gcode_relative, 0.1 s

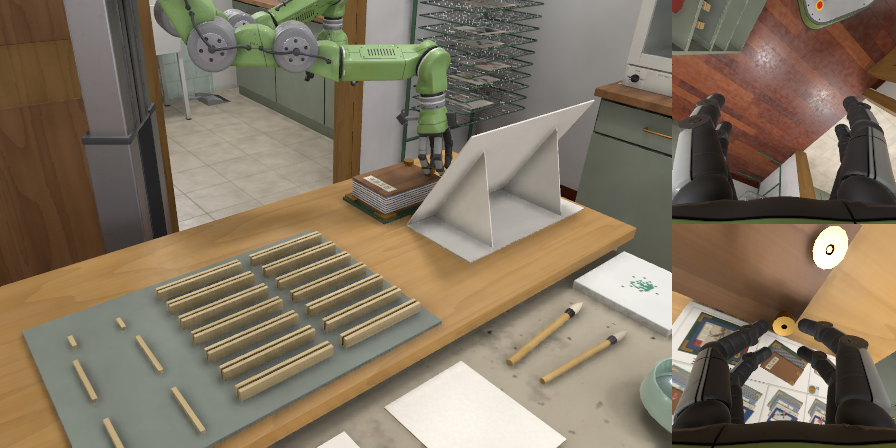R 672 -165 92, 16 -9 -98, 46 89 -1, 32, tips 18 -24 147, 18 24 146, -18 24 146, -18 -24 146. L 437 353 169, 0 0 -100, -94 33 0, 126, tips 19 74 147, 18 -74 147, -18 -74 147, -18 74 147. Base. Camera 352 -1447 651, 5 87 -49, 100 -5 2

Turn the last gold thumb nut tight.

T1 G91 G1 X1.5 Y4.0 Z-1.5 A0.6 B2.1 C10.5 S32.1
T2 G91 G1 X0.5 Y0.2 Z-0.3
